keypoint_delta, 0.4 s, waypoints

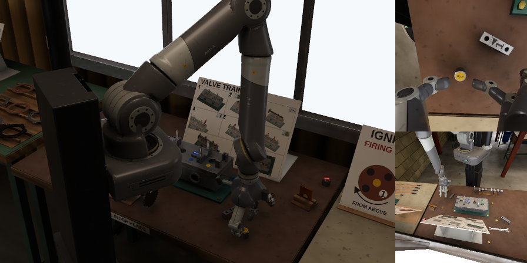R 148 1031 1192, 0 100 0, 53 0 85, 44, tips 0 -35 158, 30 124 157, 0 32 160, -30 124 157. Base. Camera 1078, 0 51 86, 100 0 0

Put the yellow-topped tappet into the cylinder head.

R499522499501499501500499501t500499501i500499501m500501501r500499501 B500500500
